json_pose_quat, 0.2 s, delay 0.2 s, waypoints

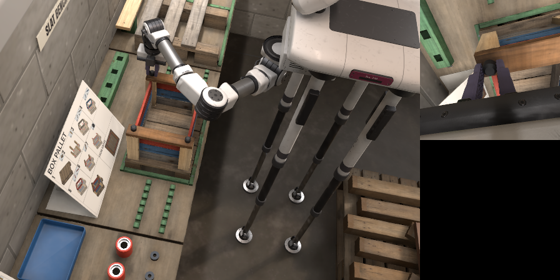R 699 40 247, 1 0 -100, -100 -1 -1, 22. Base. Camera 413 1268 1583, 0 -59 -81, -98 -17 12
{"arm": {"position": [0.699, 0.040, 0.247], "rotation": [0.005, -0.709, 0.705, -0.002], "gripper": 0.022}, "base": [0.000, 0.000, 0.000]}

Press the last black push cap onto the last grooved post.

{"arm": {"position": [0.700, 0.040, 0.240], "rotation": [0.002, -0.709, 0.706, 0.000], "gripper": 0.000}}
